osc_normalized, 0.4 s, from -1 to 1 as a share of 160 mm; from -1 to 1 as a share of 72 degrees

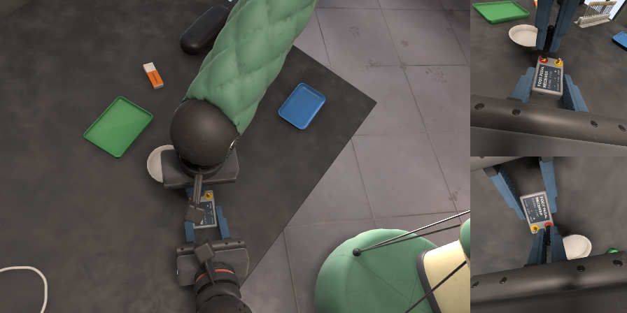R 708 -277 61, 0 0 -100, 100 -6 0, 8. L 698 -239 20, -7 -91 -41, -100 7 0, 44. Camera 785 -44 700, -22 -40 -89, -96 22 14

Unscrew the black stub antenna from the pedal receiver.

[0.000, -0.001, 0.000, -0.003, -0.002, 0.615, 1.00, 0.001, -0.002, -0.002, 0.000, 0.000, 0.000, 0.37]
